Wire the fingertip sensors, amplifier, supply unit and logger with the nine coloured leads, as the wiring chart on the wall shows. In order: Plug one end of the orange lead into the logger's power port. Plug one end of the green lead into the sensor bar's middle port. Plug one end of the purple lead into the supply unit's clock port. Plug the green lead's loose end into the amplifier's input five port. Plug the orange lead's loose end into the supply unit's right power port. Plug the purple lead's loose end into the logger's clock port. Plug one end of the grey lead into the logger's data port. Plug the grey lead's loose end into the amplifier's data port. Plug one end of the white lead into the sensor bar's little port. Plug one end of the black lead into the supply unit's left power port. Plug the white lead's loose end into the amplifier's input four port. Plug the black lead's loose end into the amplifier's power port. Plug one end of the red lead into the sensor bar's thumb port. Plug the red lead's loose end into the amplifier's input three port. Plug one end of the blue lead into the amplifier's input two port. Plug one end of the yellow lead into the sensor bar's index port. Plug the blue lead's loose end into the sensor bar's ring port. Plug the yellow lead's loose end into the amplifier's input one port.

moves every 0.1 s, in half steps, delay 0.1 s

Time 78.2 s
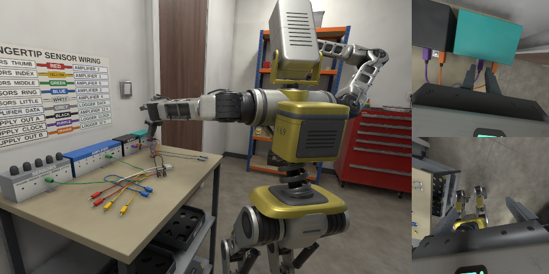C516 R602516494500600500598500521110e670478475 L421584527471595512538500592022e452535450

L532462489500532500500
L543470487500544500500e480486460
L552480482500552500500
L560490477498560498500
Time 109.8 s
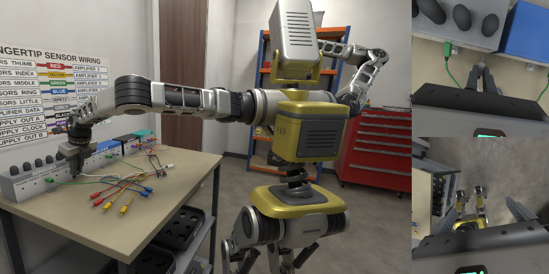C516 R602516494500600500598500521110e670478475 L383591416471595511536500593012e456515372

L491502494504500511500
L489502494506500513500
L488500496503500509500
L490500500501500504500
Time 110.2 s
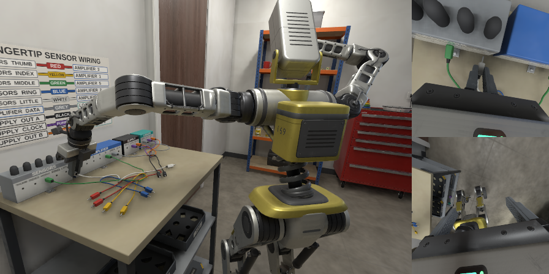C516 R602516494500600500598500521110e670478475 L381591415465593514536500593012e457515371

L489500504
L489500504
L489500504
L487498504
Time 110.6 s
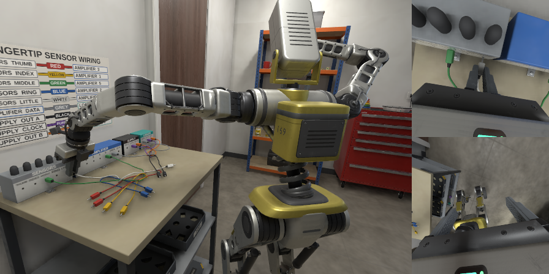C516 R602516494500600500598500521110e670478475 L379591416464592514536500593012e456515372

L487500504
L485500506
L485500504
L483500505
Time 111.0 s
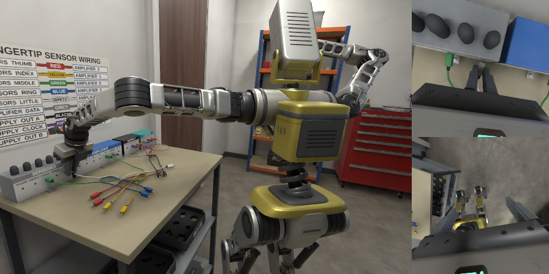C516 R603516494500600500598500521110e670478475 L378591416465592514536500593012e455516373

L481500507
L476500508
L481500507
hold
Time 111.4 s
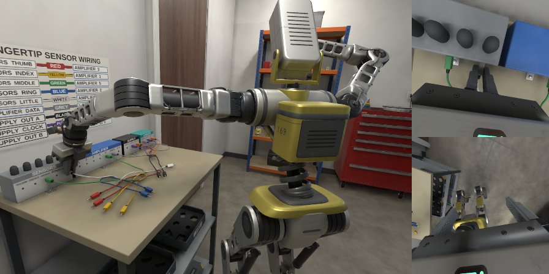C516 R603516494500600500598500521110e670478475 L376591417465593514536500593012e454517375

hold
hold
hold
hold
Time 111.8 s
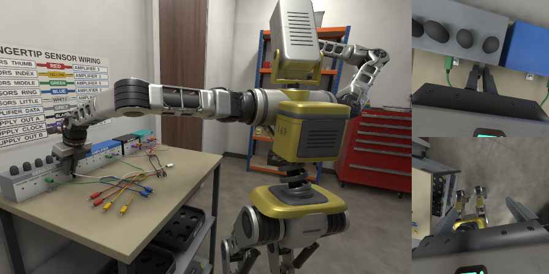C516 R603516494500600500598500521110e670478475 L376591417466593513536500593012e454517375

hold
hold
hold
hold
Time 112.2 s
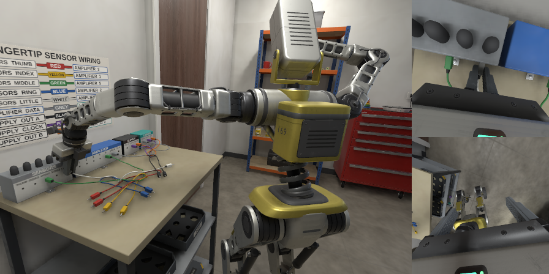C516 R603516494500600500598500521110e670478475 L376591417466593513536500593012e454517375

hold
hold
L489500502
L498500500501500504510
L500500500501500504500
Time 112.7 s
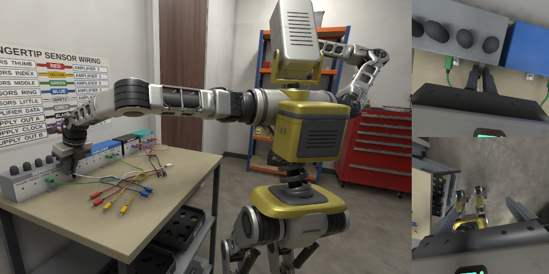C516 R603516494500600500598500521110e670478475 L376591417465593514536500593012e454517375

hold
hold
L500498498
L507484497
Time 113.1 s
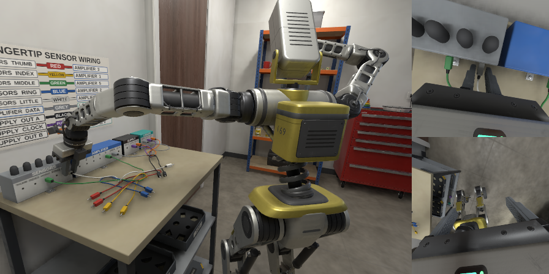C516 R602516494500600500598500521110e670478475 L376591417464592514536500593022e455516374

L513468496
L517460495500504500500
L519460495500512500500
L523462498500524500500
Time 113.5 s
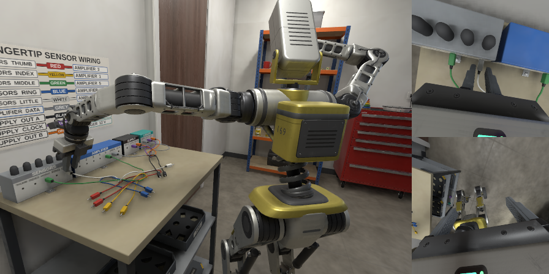C516 R602516494500600500598500521110e670478475 L379585416464592515537500593022e457514371

L528466502500534498500
L537470512500544498500
L544476517498554498500
L551486520498564500500
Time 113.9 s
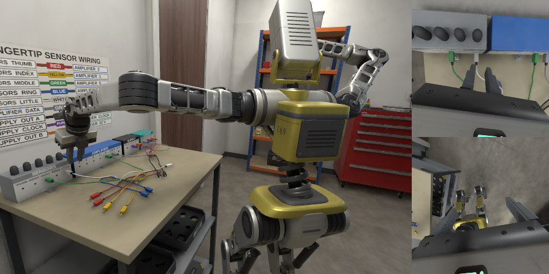C516 R602516494500600500598500521110e670478475 L385578416469592523558500582022e461513366

L555494525500568500500
L555500525498570498500
L553502525498570498500
L551502524498572500500
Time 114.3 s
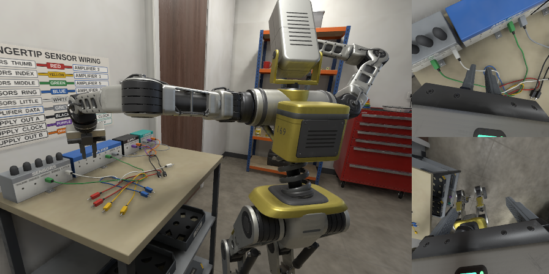C516 R602516494500600500598500521110e670478475 L396576421483593533589500545022e464516362

L549502522498572500503
L547502520498570500500
L546502517498570500500
L546502517498570500500
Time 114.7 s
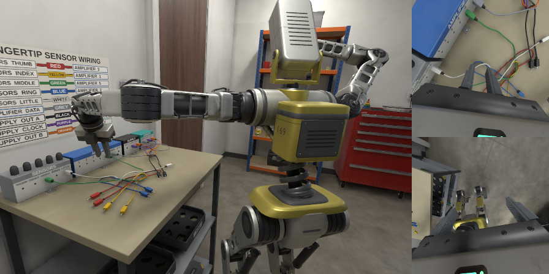C516 R602516494500600500598500521110e670478475 L407576426502593536600500494025e463519363

L544502517500570500500
L544502515500570500500e483514518
L542502513498570500503
L542502515498570500500
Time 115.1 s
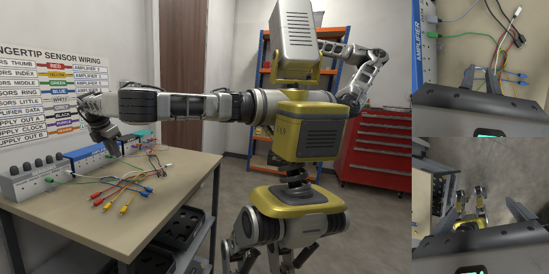C516 R602516494500600500598500521110e670478475 L415577429517593531587500450025e460521366

L540502515500570502500
L541502513500570502500
L541502511500570502500
L541502513500570500500
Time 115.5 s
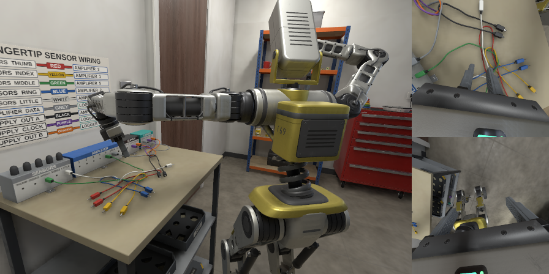C516 R602516494500600500598500521110e670478475 L425577432530594516545500411028e457521370

L540502515500570500503
L540502515500570502500
L541502513500570502500
L540502515500570502500e486508522
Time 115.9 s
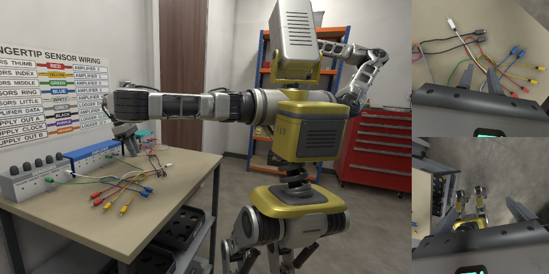C516 R602516494500600500598500521110e670478475 L434578435533594498494500400031e454521375

L542502517500570500500
L544504517500570500500
L546506516500568500500
L544516513502564500500
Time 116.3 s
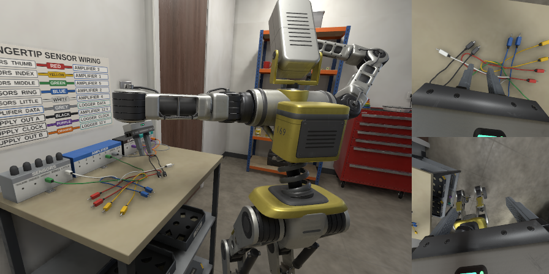C516 R602516494500600500598500521110e670478475 L443578439527595482444500417031e451522380

L539526508502558500500
L528534500502550500500
L517536495502540500500
L509534493500526500500
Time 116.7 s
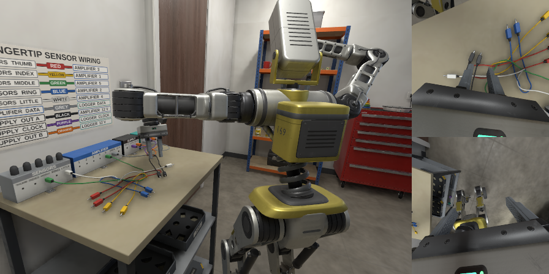C516 R602516494500600500598500521110e670478475 L451583440516595473414500449031e449522384

L505528493500516500500
L501516494
L500506498
hold
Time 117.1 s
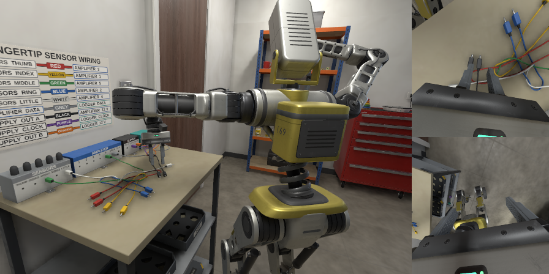C516 R602516494500600500598500521110e670478475 L453589439512595471408500461031e449521384

hold
L504506486500498500496
L510514473500494500494e510502475
L513518468500492500500
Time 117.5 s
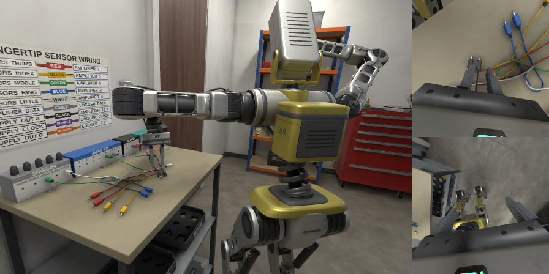C516 R602516494500600500598500521110e670478475 L453590437512595471408500460025e449521383

L515518470502492500500
L512522474500494500500
L509524483500496500500
L504526490
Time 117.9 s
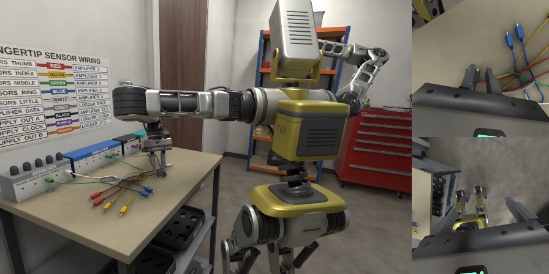C516 R602516494500600500598500521110e670478475 L456595431514595472410500455025e452521378

L501524496500498500497
L500518498500500500497
L500514502
L507508507
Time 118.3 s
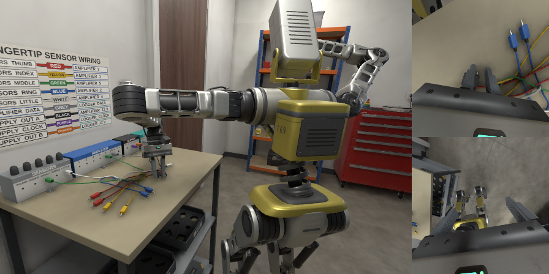C516 R602516494500600500598500521110e670478475 L456599430514595472411500455022e452520378

L510502512
L509498509
L499500504
L492500501
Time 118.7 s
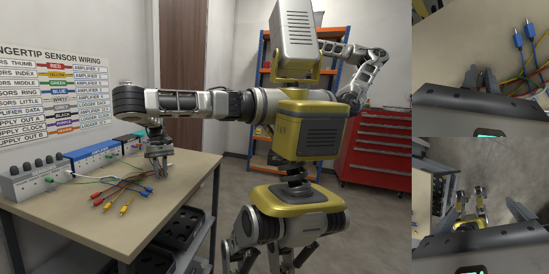C516 R602516494500600500598500521110e670478475 L458600432514595472411500455022e451521380

L488500502
L487500508
L487500518
L488500522
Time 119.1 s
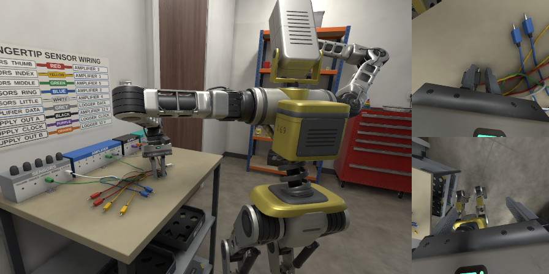C516 R602516494500600500598500521110e670478475 L455600433514595473411500455022e450521381

L490500523
L494500513
L497500506500500500478
L502500502
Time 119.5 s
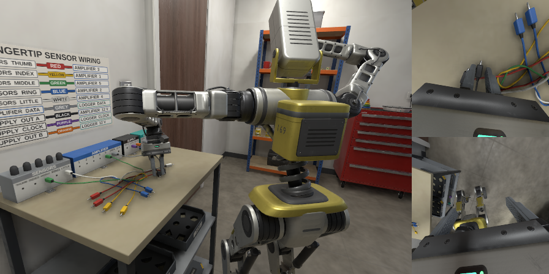C516 R602516494500600500598500521110e670478475 L453600437514595472411500455019e448522385

L504500501
L504500501
hold
hold
hold
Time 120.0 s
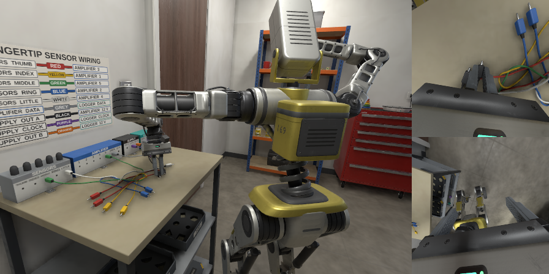C516 R602516494500600500598500521110e670478475 L454600437514595473411500455012e448522385

L500480500
L500462500500498500500
L500460500500488500500
L501464504500478500500
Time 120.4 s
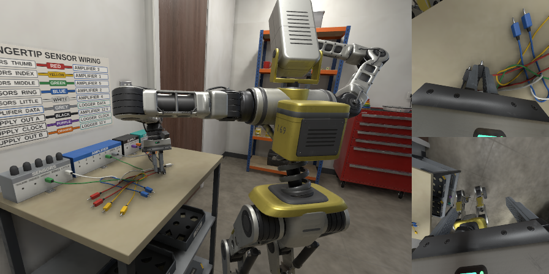C516 R602516494500600500598500521110e670478475 L454596437514595473411500455012e449521384

L499462508500466500500e506508487
L496458512500456500500
L491456519500446500500
L486456526498438500500
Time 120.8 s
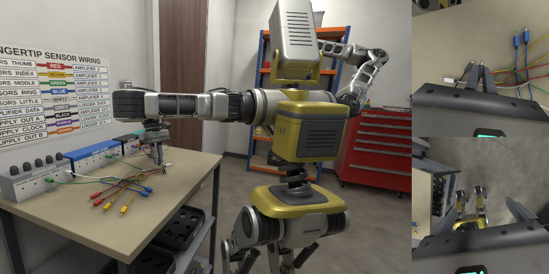C516 R602516494500600500598500521110e670478475 L454586439521595478427500431012e450522381

L483460532498432498500
L480466535500430500500
L478474537500428500500
L478478539500428500500
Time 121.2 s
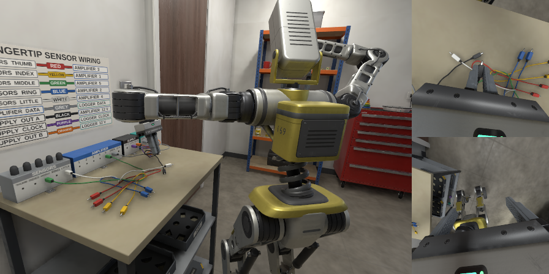C516 R602516494500600500598500521110e670478475 L450578446529595491470500405012e450522381

L478482539500428500500e497508504
L476484539500430500500
L476484539500430500500
L476486539500428502500
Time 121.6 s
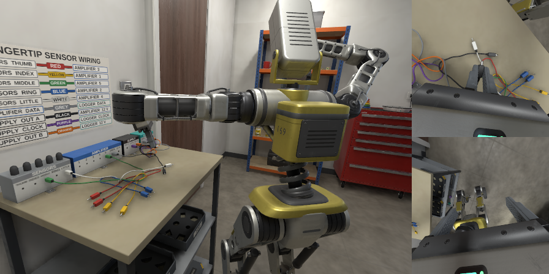C516 R602516494500600500598500521110e670478475 L444574454531595507522500403012e450523382

L474488536500428502500
L474490536500428500500
L472492536500428500500
L472494538500428500500
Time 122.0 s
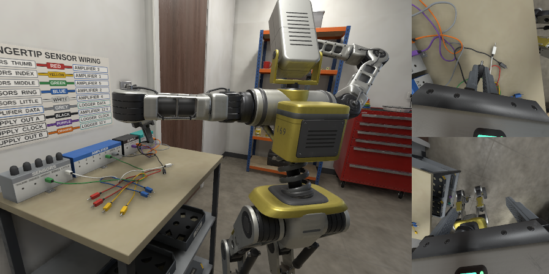C516 R602516494500600500598500521110e670478475 L439572462523595521569499428012e449522382

L472496538502428500500
L472498536500428500500
L472500536500428502500e491506519
L472504538500428502500
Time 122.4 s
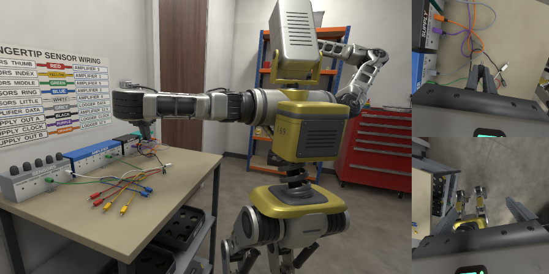C516 R602516494500600500598500521110e670478475 L434571469511595529594500466012e449522384

L472506536500428500500
L472510536500428500500
L472512536500428500500
L470516536500428500500
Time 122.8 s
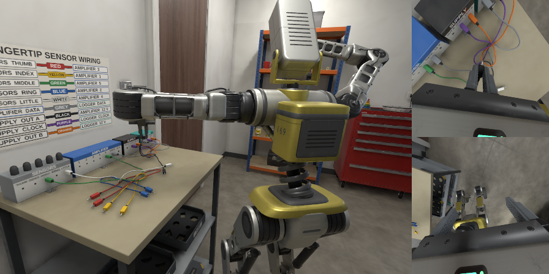C516 R602516494500600500598500521110e670478475 L427572478492595530597500525012e446523390

L468520533500428500500
L469526531502428500500
L474534526502432500500
L477540519500438502500
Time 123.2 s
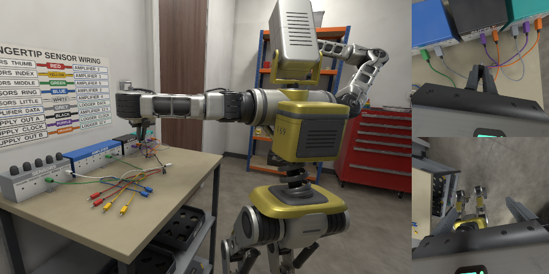C516 R602516494500600500598500521110e670478475 L421576485480595523575500566012e443524401

L478540511500448502500
L481538505500458500500
L479536505500470500500
L474530508500482500500
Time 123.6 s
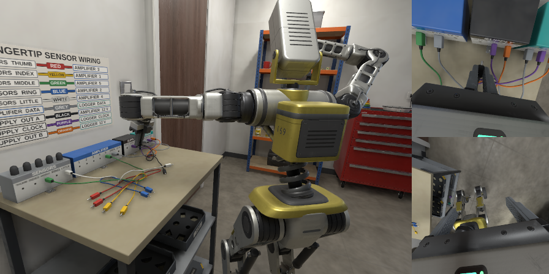C516 R602516494500600500598500521110e670478475 L416586488472595513541500591012e442527409

L472524510500492500500
L474516510
L485508508
L493502503
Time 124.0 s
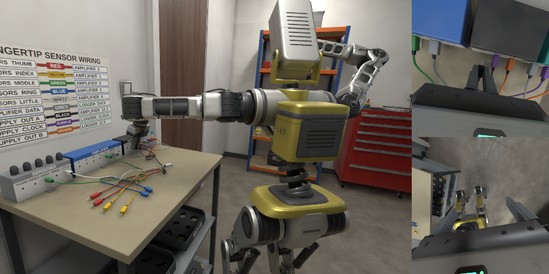C516 R602516494500600500598500521110e670478475 L410591490471595511536500593012e442528414

hold
hold
L496500499502500502500
L492502499503500507500
L488502496504500511500
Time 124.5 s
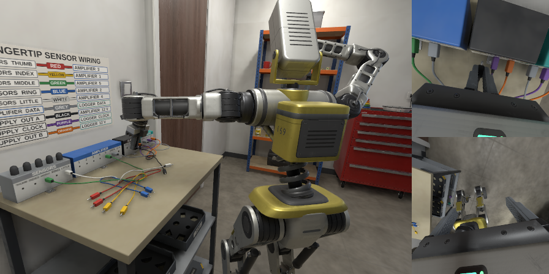C516 R602516494500600500598500521110e670478475 L409591490470595512536500593012e442529414

L486502496504500513500
L486502496504500511500
L488502500503500509500
L489500502
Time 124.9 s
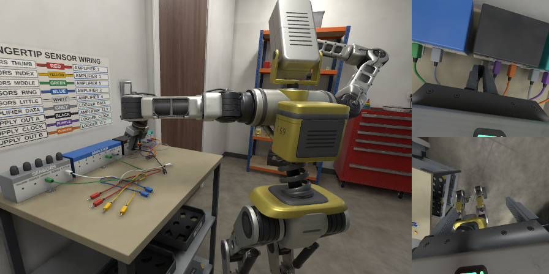C516 R602516494500600500598500521110e670478475 L407591489462592515536500593012e442528412

L489500504
L489498504
L487500504
L485500504
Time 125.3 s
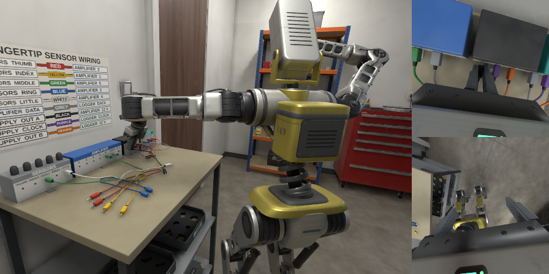C516 R603516494500600500598500521110e670478475 L405591490462591514536500593012e442529412

L483500505
L481500505
L479500507
L477500506
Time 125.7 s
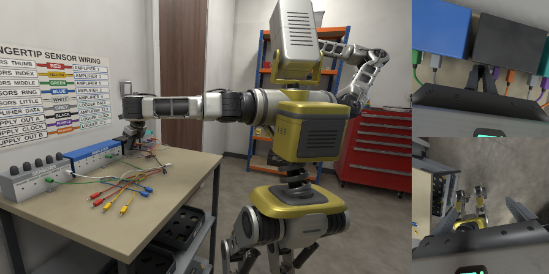C516 R603516494500600500598500521110e670478475 L404591490463592514536501593012e442529414

L481500505
hold
hold
L489500502503500505500
L498500500503500505510
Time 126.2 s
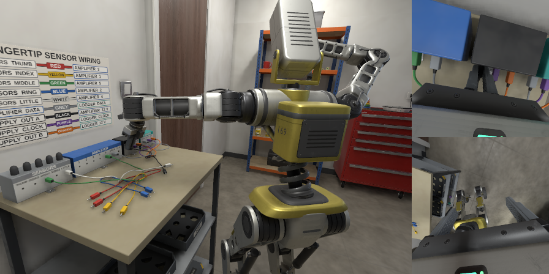C516 R603516494500600500598500521110e670478475 L403591490463592514536501593012e442529414

L500500498
L502498498
L507484497
L513468494
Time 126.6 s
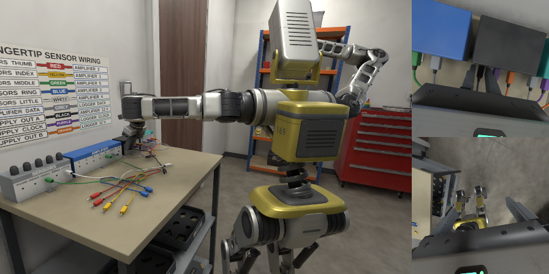C516 R602516494500600500598500521110e670478475 L403591490461591515536500593022e442529413

L519458493500506500500
L524456492500512498500
L528462488498522498500
L533466483498534498500
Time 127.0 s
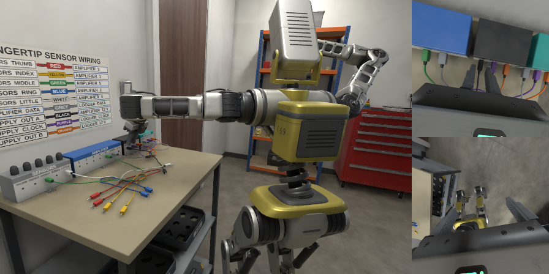C516 R602516494500600500598500521110e670478475 L406584489462591516539500592022e442527409

L542474478498546498500
L549482471498556498503
L554492466498564498500e514488437
L554500464496568497500e516492438
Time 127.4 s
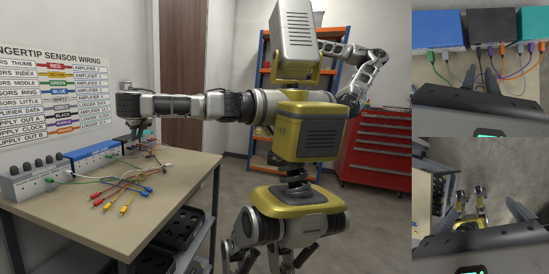C516 R602516494500600500598500521110e670478475 L416577484470592526567500574024e444523398

L554502464496570497500e517494446
L554502466496570497503e518492452
L552504466496572497500e517494458
L550504464496572497500e516496464
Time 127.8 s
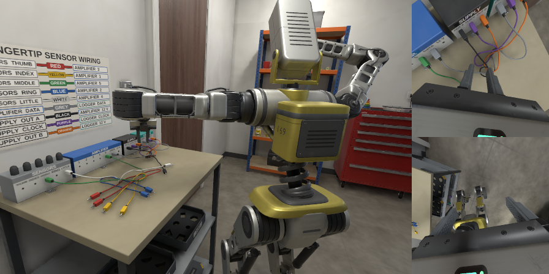C516 R602516494500600500598500521110e670478475 L427577477488593535595500532028e448522386

L550502464496572499500e515496468
L553502462496570501500e512500476
L553504460496570501500
L553504458496570499503
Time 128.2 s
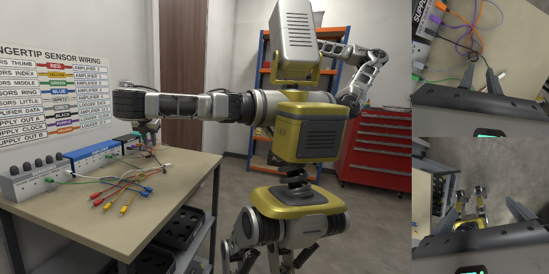C516 R602516494500600500598500521110e670479475 L439578468507594534598500480028e451521380

L553514460496568501500
L550522467498560502500
L542532478498550502500
L532540489498540502500
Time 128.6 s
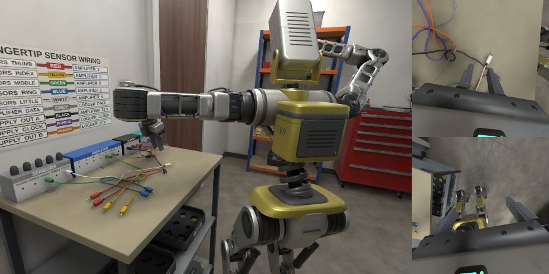C516 R602516494500600500598500521110e670478475 L450580460520595525577501436031e453521376

L521540497498528502500
L512534502498518500500
L506518503
L502506502
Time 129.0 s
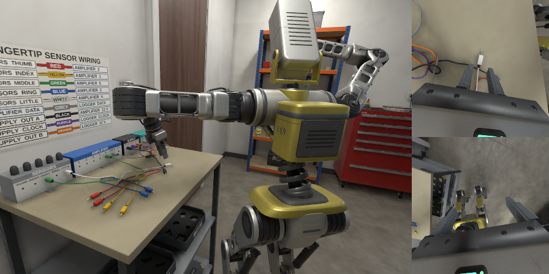C516 R602516494500600500598500521110e670478475 L455588459525595518561500420031e451521379

hold
hold
L503516505500496500496
L509534508500494500494
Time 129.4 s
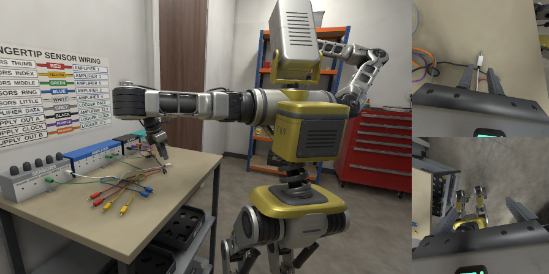C516 R602516494500600500598500521110e670478475 L455589459525595518560500420031e451521380

L511540508500494500500
L509536508e494508511
L507530507
L505522505
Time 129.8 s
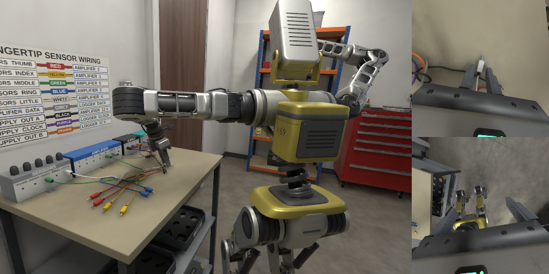C516 R602517494500600500598500521110e670479475 L457598461524595519563500422025e450521382

L504512503
L502504500502498500475
L500500500
L500500500500500500500
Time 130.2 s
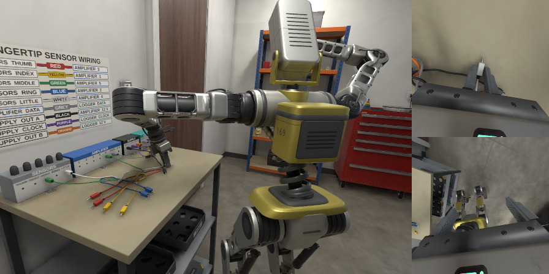C516 R602516494500600500598500521110e670479475 L458600462524595520564500423012e449522384

hold
hold
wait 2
L498480500
L498460500500498500500
